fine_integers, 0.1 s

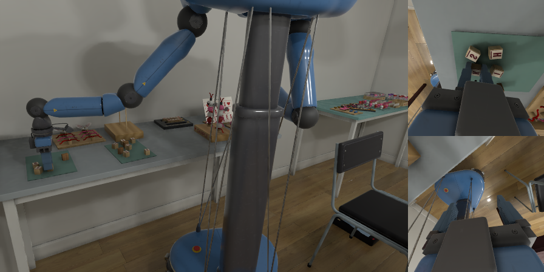R 219 -215 93, 0 0 -100, 0 -100 0, 94. L 42 763 28, 0 -1 -100, 97 24 0, 23. Base. Camera -983 403 512, 91 -22 -34, -22 -97 6
21947,-21548,9280,-31401,4,-25,9400,4198,76336,2818,19381,24687,-124,2319,0,0,0

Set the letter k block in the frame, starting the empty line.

21951,-21567,9273,-31399,3,-23,9400,4200,76347,3287,19384,24689,-118,1721,0,-5,-3
